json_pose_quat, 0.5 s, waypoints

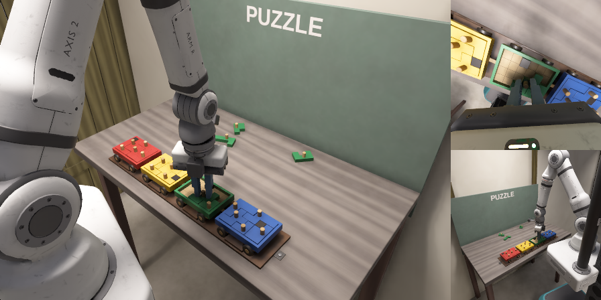R 374 123 58, -1 -1 -100, 69 -72 0, 16. Base. Camera 115 -399 589, 43 69 -58, 84 -55 -3
{"arm": {"position": [0.374, 0.123, 0.058], "rotation": [0.001, 0.929, 0.371, -0.004], "gripper": 0.016}, "base": [0.000, 0.000, 0.000]}

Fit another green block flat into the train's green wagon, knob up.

{"arm": {"position": [0.375, 0.125, 0.076]}}
